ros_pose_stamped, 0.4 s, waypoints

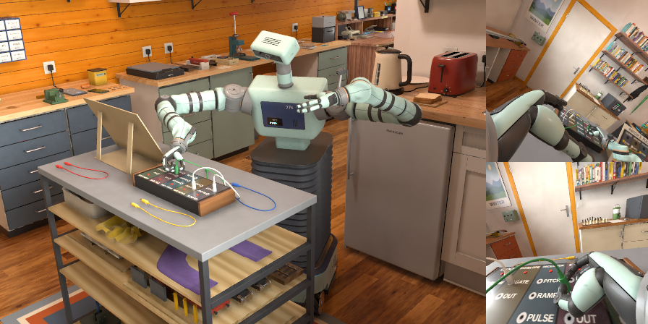R 693 -223 67, 53 61 -59, 77 -64 2, 2, tips 16 28 90, 17 47 91, 5 38 52. L 515 188 301, -3 -98 -17, -99 0 13, 81, tips 13 10 103, 18 -89 104, 3 -89 105. Base. Camera 2206 635 748, -87 -35 -35, -36 93 -4
right_pose: {position: {x: 0.6929, y: -0.2230, z: 0.0667}, orientation: {x: -0.806, y: -0.383, z: -0.414, w: 0.182}}
right_gripper: {position: 0.0020}
right_thumb: {thumb_x: 0.0163, thumb_y: 0.0280, thumb_z: 0.0897}
right_index: {index_x: 0.0165, index_y: 0.0474, index_z: 0.0911}
right_middle: {middle_x: 0.0054, middle_y: 0.0377, middle_z: 0.0524}
left_pose: {position: {x: 0.5151, y: 0.1880, z: 0.3006}, orientation: {x: 0.569, y: -0.513, z: 0.417, w: 0.489}}
left_gripper: {position: 0.0806}
left_thumb: {thumb_x: 0.0127, thumb_y: 0.0103, thumb_z: 0.1033}
left_index: {index_x: 0.0178, index_y: -0.0890, index_z: 0.1043}
left_middle: {middle_x: 0.0034, middle_y: -0.0895, middle_z: 0.1053}
base: {forward: 0.0000, left: 0.0000, turn_left: 0.000}

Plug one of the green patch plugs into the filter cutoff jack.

right_pose: {position: {x: 0.6898, y: -0.2278, z: 0.0639}, orientation: {x: -0.800, y: -0.406, z: -0.424, w: 0.127}}
right_gripper: {position: 0.0000}
right_thumb: {thumb_x: 0.0174, thumb_y: 0.0421, thumb_z: 0.0829}
right_index: {index_x: 0.0180, index_y: 0.0353, index_z: 0.0831}
right_middle: {middle_x: 0.0055, middle_y: 0.0375, middle_z: 0.0525}
left_pose: {position: {x: 0.5155, y: 0.1873, z: 0.3007}, orientation: {x: 0.569, y: -0.513, z: 0.417, w: 0.489}}
